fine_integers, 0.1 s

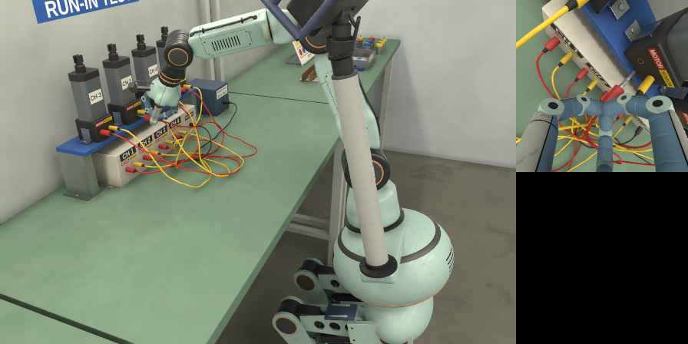R 573 111 162, 50 -9 -86, 28 -93 25, 0, tips 0 -6 134, 8 4 129, -4 8 135. Base. Camera -189 1077 631, 36 -80 -48, -92 -40 -3
57339,11149,16180,28263,5015,7372,0,0,-555,13426,827,370,12858,-428,834,13475,0,0,0

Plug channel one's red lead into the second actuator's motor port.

57427,11215,16179,28299,5018,7297,0,0,654,12501,208,73,12437,970,-563,12052,14,1,0
